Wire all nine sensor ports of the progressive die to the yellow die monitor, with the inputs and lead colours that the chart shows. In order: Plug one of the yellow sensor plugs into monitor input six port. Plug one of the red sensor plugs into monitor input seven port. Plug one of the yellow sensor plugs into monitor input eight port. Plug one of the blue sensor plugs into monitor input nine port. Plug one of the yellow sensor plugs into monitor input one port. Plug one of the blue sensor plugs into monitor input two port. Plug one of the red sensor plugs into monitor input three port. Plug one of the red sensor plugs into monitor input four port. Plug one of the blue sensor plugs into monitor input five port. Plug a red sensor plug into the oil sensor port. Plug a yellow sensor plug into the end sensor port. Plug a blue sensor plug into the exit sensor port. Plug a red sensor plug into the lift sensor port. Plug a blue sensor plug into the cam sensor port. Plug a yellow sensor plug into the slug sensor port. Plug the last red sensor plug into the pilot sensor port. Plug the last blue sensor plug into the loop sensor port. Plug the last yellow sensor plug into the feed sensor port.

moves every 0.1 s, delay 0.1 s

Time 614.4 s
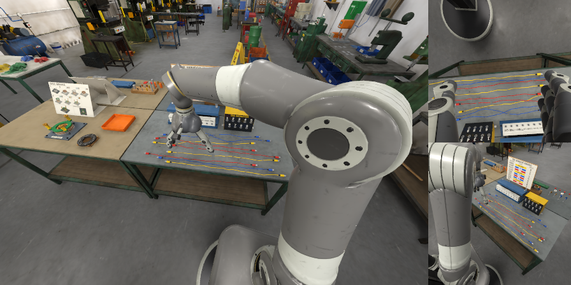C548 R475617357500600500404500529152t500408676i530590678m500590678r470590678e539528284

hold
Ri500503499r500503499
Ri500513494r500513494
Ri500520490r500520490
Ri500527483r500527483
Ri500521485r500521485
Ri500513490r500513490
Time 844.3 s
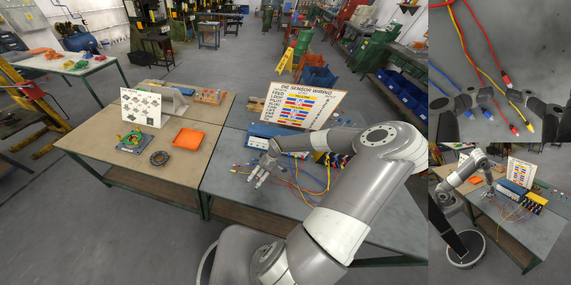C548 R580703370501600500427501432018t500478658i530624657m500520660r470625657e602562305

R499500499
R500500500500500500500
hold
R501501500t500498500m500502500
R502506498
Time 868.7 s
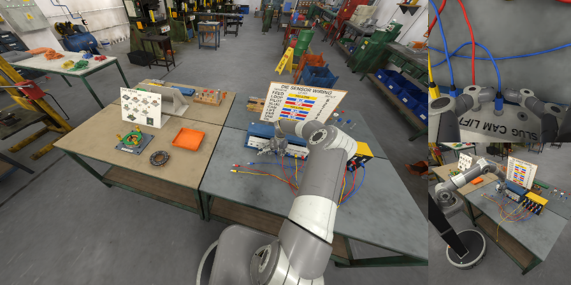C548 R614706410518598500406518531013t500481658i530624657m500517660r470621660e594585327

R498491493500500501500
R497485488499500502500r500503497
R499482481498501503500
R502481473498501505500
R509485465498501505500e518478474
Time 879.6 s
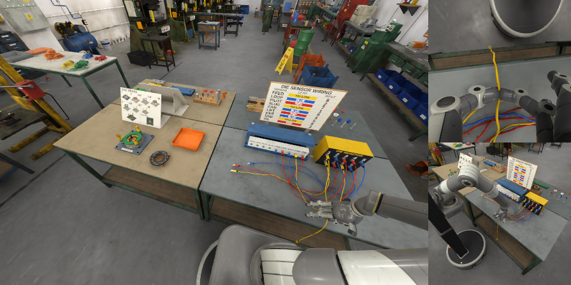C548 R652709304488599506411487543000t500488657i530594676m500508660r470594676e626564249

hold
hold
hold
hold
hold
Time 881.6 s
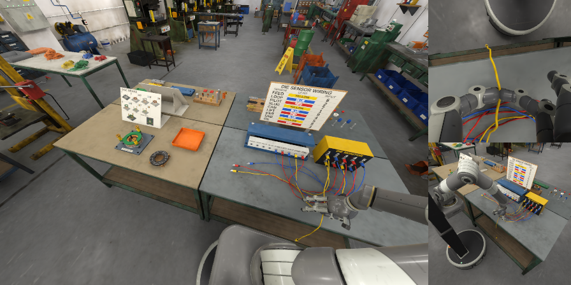C547 R644704312488599507413486547000t500488657i530594676m500508660r470594676e622558253

R473482527500504500500
R473482528500504501500
R473482529500504501500
R473482529500504501500
R474481530500504500500
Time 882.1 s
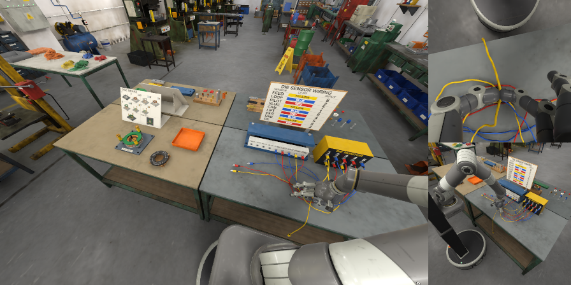C548 R630694327488599507417486554000t500488657i530594676m500508660r470594676e614550263

R476480531500503500500
R478479531500503501500
R481477531501504501500
R482476532501504500500
R484476532500503500500
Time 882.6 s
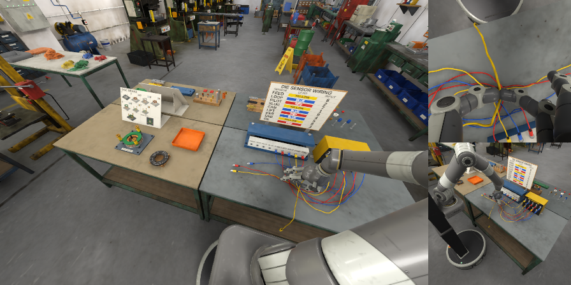C548 R618682344489599509422486560000t500488657i530594676m500508660r470594676e606545271

R486476531500503501500
R490475529500503500500
R494473526500503500500
R497473524500503500500
R500473523500503500500
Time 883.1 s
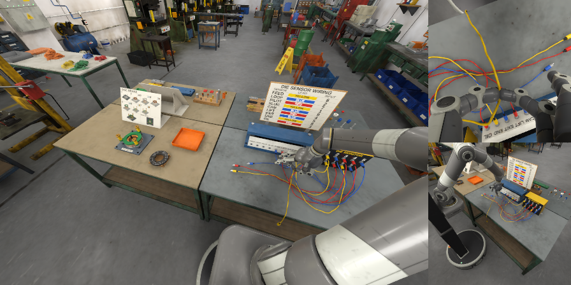C548 R612668360489599509425486565000t500488657i530594676m500508660r470594676e600542276

R502473521500503501500
R504473520500503501500
R506474519500502500500
R507475517500502500500e500501504
R508477515500502500500e501501503
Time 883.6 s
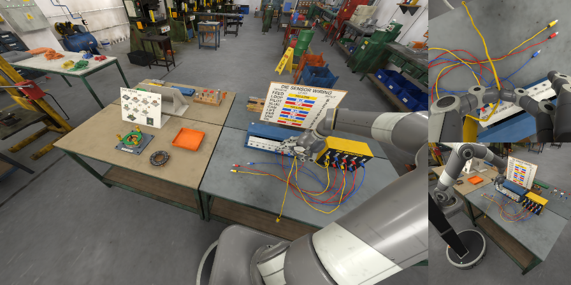C548 R614653372490599509429486569000t500488657i530594676m500508660r470594676e598542279

R510478513e500501504
R510479512500501500500e500502504
R510480511500502500500
R508484509
R507487507
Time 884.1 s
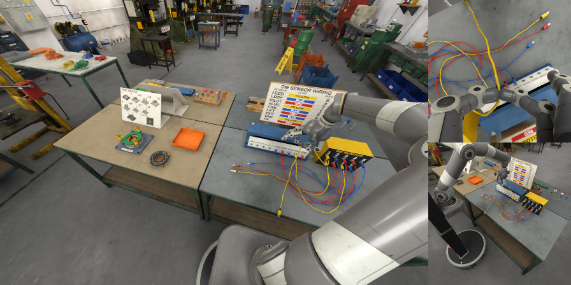C548 R619642378490599510431486571000t500488657i530594676m500508660r470594676e598543282

R505491505500501500500
R503495503
R501498501
hold
hold
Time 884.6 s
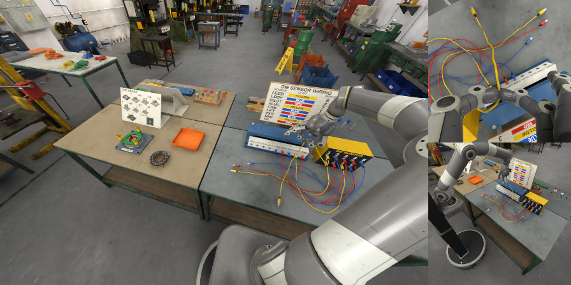C548 R621639380490599510432486572000t500488657i530594676m500508660r470594676e599544283

hold
hold
R503501497500501499500
R507502494500502499500
R513505490500503500500
R518507487500504500500
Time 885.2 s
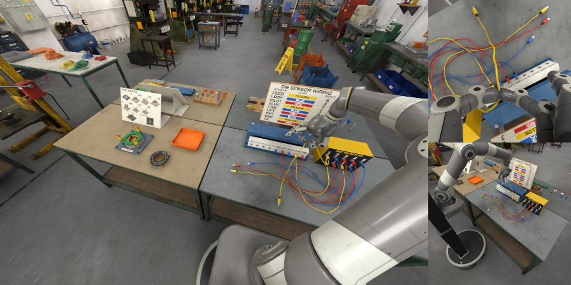C548 R625640378491599510434486573000t500488657i530594676m500508660r470594676e599543282

R525510482500506500500
R529512479501508500500
R532514476501508500500
R534515474500508500500
R534516474500509500500
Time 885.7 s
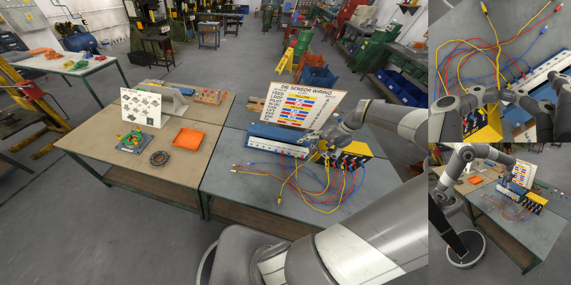C547 R640647366492599512444486582000t500488657i530594676m500508660r470594676e603544276

R534517474500509500500e513506486
R535517473501508500500
R535518473501508500500
R534520473500508500500
R533520474500508500500
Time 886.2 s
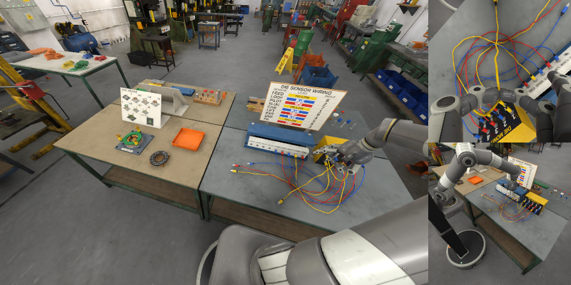C548 R659657351494599514458485590000t500488657i530594676m500508660r470594676e610548269

R532522474501508500500
R531523475501508499500
R528525476501507500500
R527526478501507500500
R526527478501507500500
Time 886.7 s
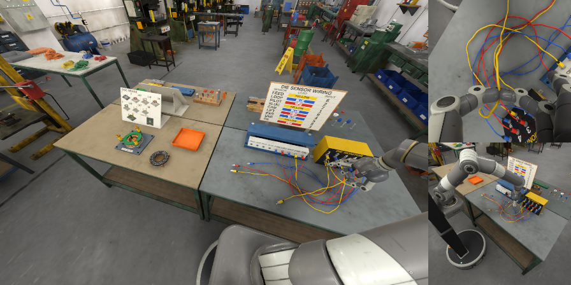C548 R676670338495599516472483594000t500488657i530594676m500508660r470594676e619555264

R525527478501507500500
R524527479502507499500
R524526481502507499500
R522524482501506500500
R520523483500505500500
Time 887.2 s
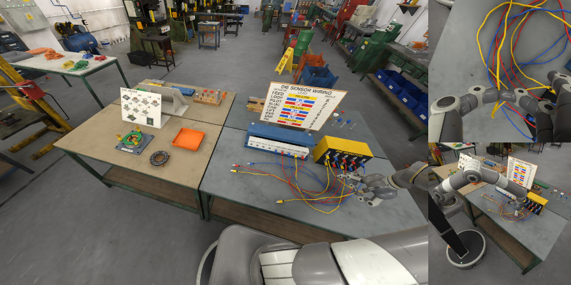C547 R689685327497598519484481597000t500488657i530594676m500508660r470594676e627565260

R518522485501504499500e512518492
R517521486501504499500e511517491
R516520487501504499500
R516519488500503500500
R514519488500503500500
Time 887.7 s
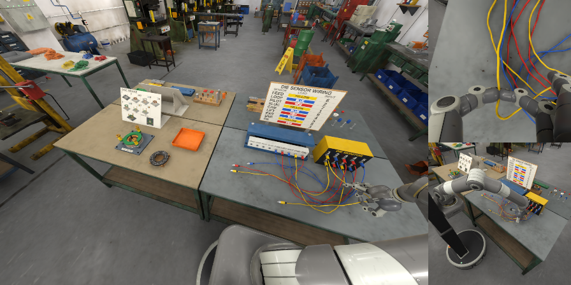C548 R699696319498598520491480598000t500488657i530594676m500508660r470594676e633575257

R514518488501503499500
R512515490501503499500
R510511492500502500500
R507508495500501500500
R504505497500501499500
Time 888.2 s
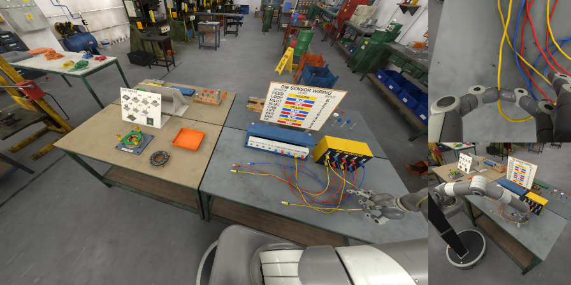C548 R705704314499598521496479598000t500488657i530594676m500507660r470594676e636582255

R502502498500501499500
hold
hold
hold
hold
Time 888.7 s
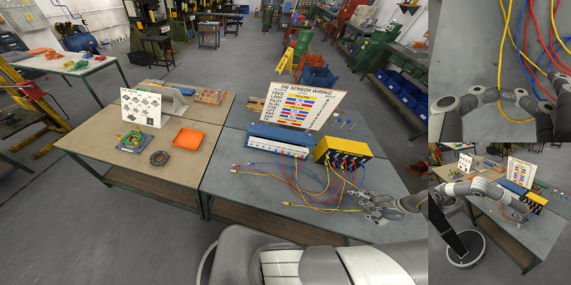C548 R705705314500598521496479598000t500488657i530594676m500507660r470594676e636582255

hold
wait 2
Rt500503498i500508496m500494496r500508496
Rt500496499i500520489m500504499r500517491
Rt500491500i500519489m500511500r500527483
Rt500491501i500519487m500511501r500522485
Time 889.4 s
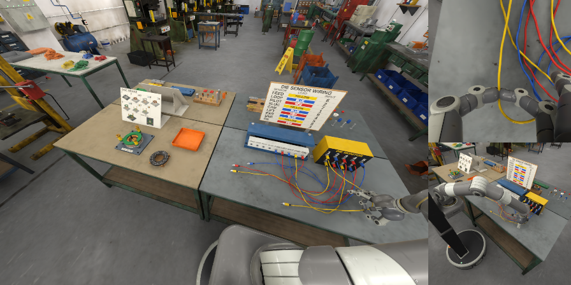C548 R705705313500598521496479598001t500486657i530608670m500511660r470607670e636582255

Rt500492501i500514489m500509501r500513490
Rt500497500m500503500
Rt500499500r500502498
R499499500
R497497499499498500500
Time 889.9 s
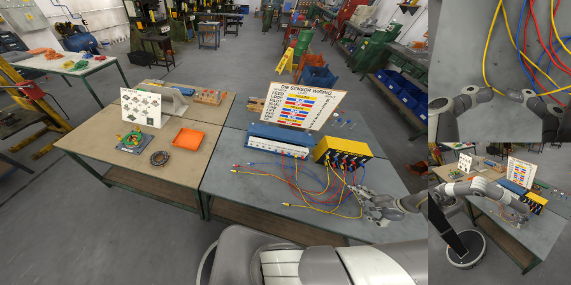C548 R705705313500598521496479598018t500478658i530624657m500520660r470624657e636582255

R494494497497496500500
R489491496495493500500
R483489496494490500500
R478489498494486500500
R474492500495483500500
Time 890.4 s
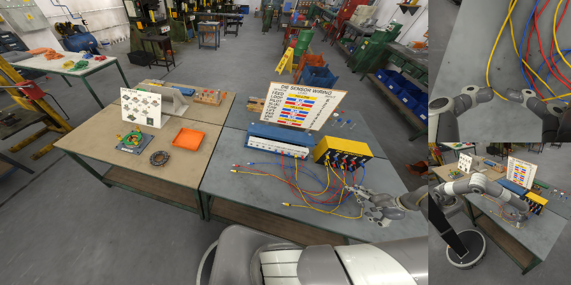C548 R699700312498599514483486598018t500478658i530624657m500520660r470625657e632575257

R473496502497482500500
R472499504498482500500
R471501505498482500500
R470501507499481500500
R471501507499481500500
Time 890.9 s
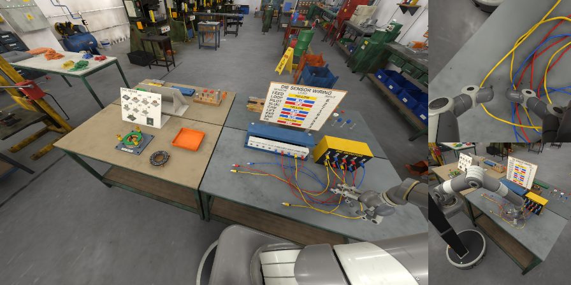C548 R684699313496600508450491586018t500478658i530624657m500520660r470625657e629568257

R472501505499482500500
R471502506499482500500
R471502506500482499500e495493499
R470501506500481499500e495493499
R470501506499481500500e495493502
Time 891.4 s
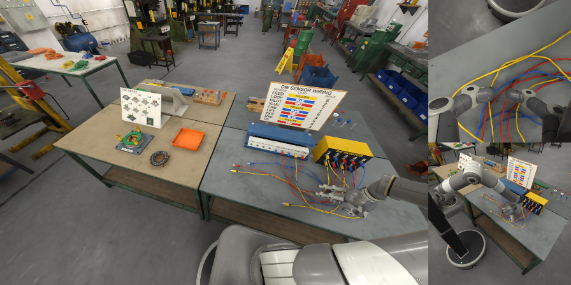C548 R668700317495600505423493563018t500478658i530624657m500520660r470625657e625563258

R471501506499482500500
R471502506499482499500
R470501506500481499500
R471501506500481500500
R471501506500482500500
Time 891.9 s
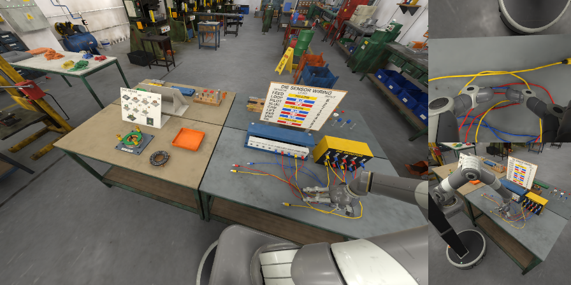C548 R652701320496600502405495531018t500478658i530624657m500520660r470625657e622559260

R471502506500482499500
R471501506500482499500
R470501506499482499500
R471502505500481499500
R471502505500481500500
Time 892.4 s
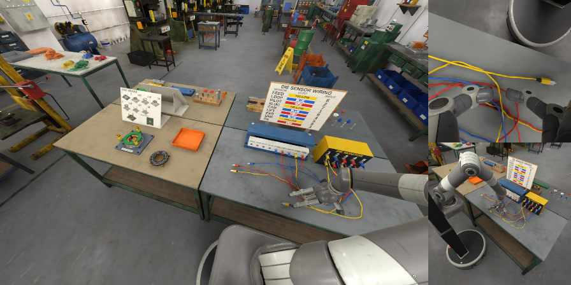C548 R635702323497600500400497496018t500478658i530624657m500520660r470625657e618555265

R471501505500482500500
R470501506500482499500
R470501506500481499500
R472501506501482499500e496498507
R475501505501484500500
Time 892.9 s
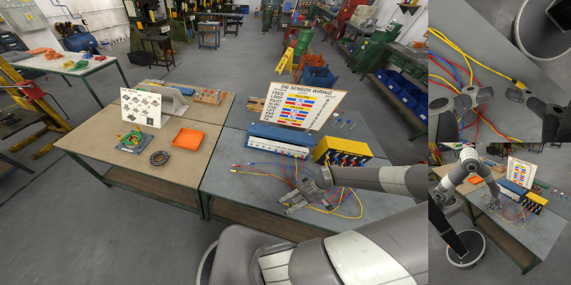C548 R619702326499600500408499461018t500478658i530624657m500520660r470625657e615552270

R478501504500486500500
R484501503500490500500
R490501502500494500500
hold
R499500500
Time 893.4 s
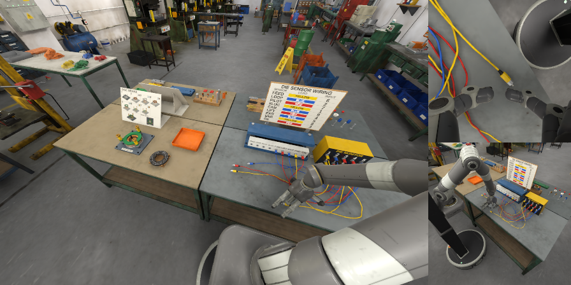C547 R610703328500600500418500443018t500478658i530624657m500520660r470625657e613552273

R500500500500500500500
hold
hold
R500500500500502500500
R499500500500505500500
R499500500500509500500
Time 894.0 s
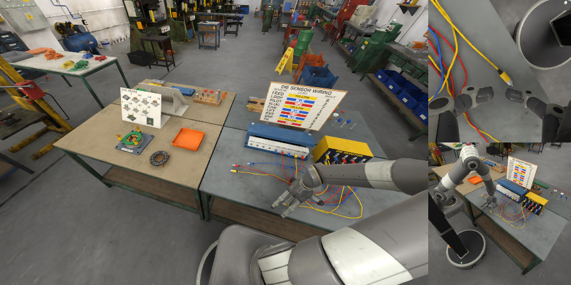C548 R610703328500600500416500445018t500478658i530624657m500520660r470625657e613552273

R499500500500512500500
R499500500500515500500
R499500499500518500500
R499500499500519500500
R500499500500518500500
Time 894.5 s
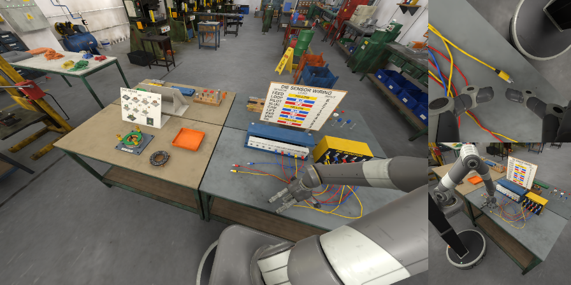C548 R610703328500600500404500470018t500478658i530624657m500520660r470625657e611550275

R500499500500518500500
R499500500500518500500
R498501500500519500500
R499500500500519500500
R499500500500518500500
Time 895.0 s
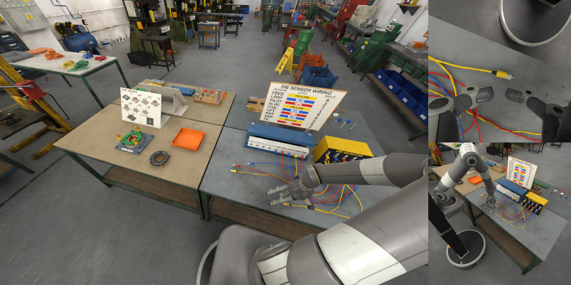C548 R609703328500600500400500506018t500478658i530624657m500520660r470625657e608549278

R500500500500518500500
R499500500500518500500
R499500500500518500500
R499500499500518500500
R499500500500518500500
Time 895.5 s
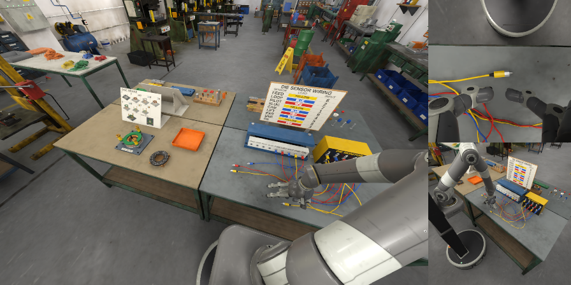C548 R609703328500600500409500541018t500478658i530624657m500520660r470625657e605547281

R499500500500519500500
R499500500500518500500e497498502
R499500500500518500500
R500500499500518500500
R499500499500518500500
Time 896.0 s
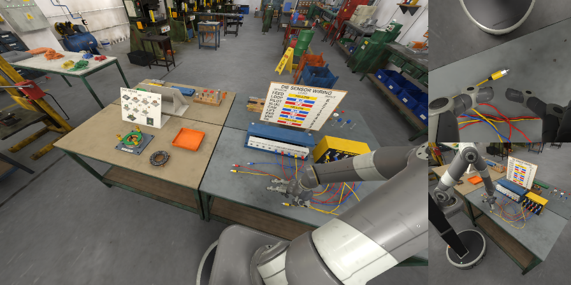C547 R609703328500600500429500570018t500478658i530624657m500520660r470625657e602546283

R498500500500518500500
R499500500500519500500
R499500500500518500500
R499500499500516500500
R499499500500513500500
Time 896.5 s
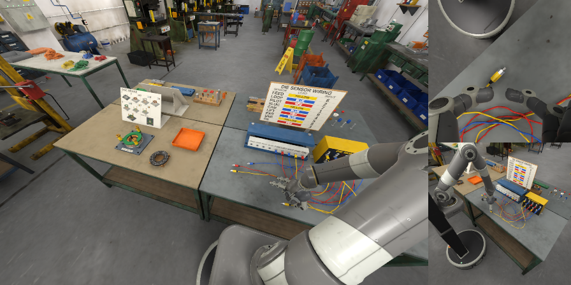C548 R608703328500600500458500591018t500478658i530624657m500520660r470625657e599545285

R500500500500509500500
R500500500500506500500
R500500500500503500500
hold
hold
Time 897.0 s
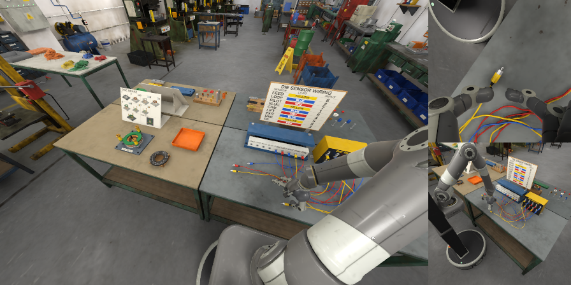C548 R608703328500600500470500596018t500478658i530624657m500520660r470625657e598545286

R500500500500498500500
R500500500500495500500
R500500500500491500500
R500500500500488500500
R501500500500485500500
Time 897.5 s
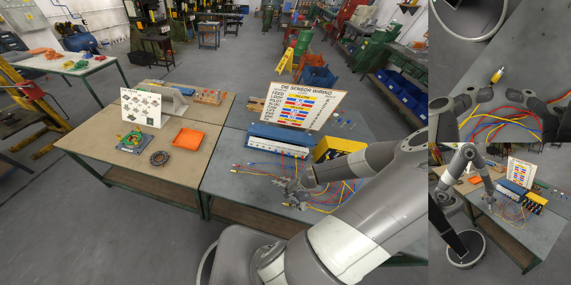C548 R608703328500600500461500592018t500478658i530624657m500520660r470625657e599545285

R501500500500483500500
R501500500500482500500
R501500500500481500500
R501500500500482500500
R501500500500482500500
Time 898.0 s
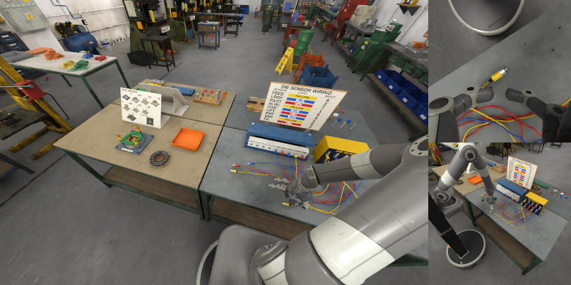C548 R608703328500600500432500573018t500478658i530624657m500520660r470625657e602546283

R501500500500482500500
R501500500500482500500
R501500500500482500500
R501500501500482500500
R501500501500482500500
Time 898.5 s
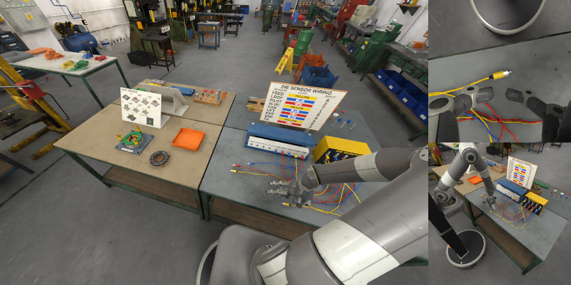C548 R609703328500600500411500545018t500478658i530624657m500520660r470625657e605548281

R501500500500482500500e508504492
R501499500500482500500
R501500499500482500500
R501500500500482500500
R501500501500482500500
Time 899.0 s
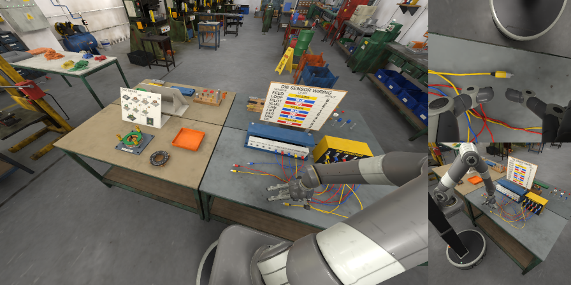C548 R609703328500600500401500511018t500478658i530624657m500520660r470625657e609549277

R501500501500482500500
R501500500500482500500
R501500500500482500500
R501500500500482500500
R501500500500482500500
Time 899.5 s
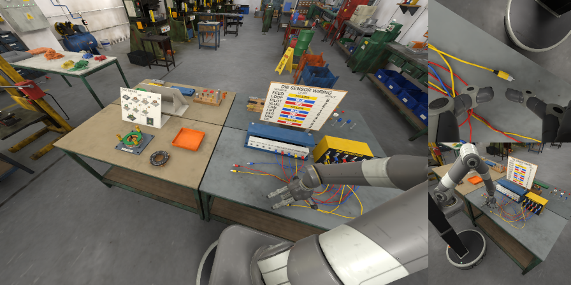C548 R610703328500600500403500476018t500478658i530624657m500520660r470625657e611551275

R500500500500482500500
R500500500500484500500
R501500500500487500500
R501500500500491500500
R500500500500494500500
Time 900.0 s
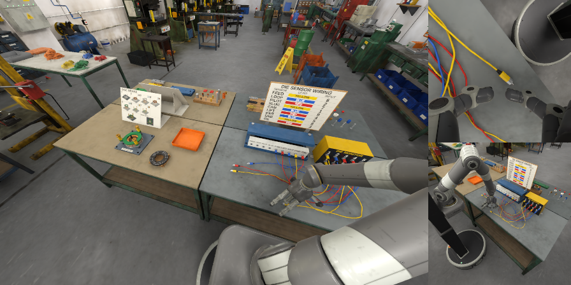C548 R611703328500600500414500448018t500478658i530624657m500520660r470625657e613552273

hold
hold
R501506497500500500500t500496500m500504500
R503513495500499500500
R504522493500498500500
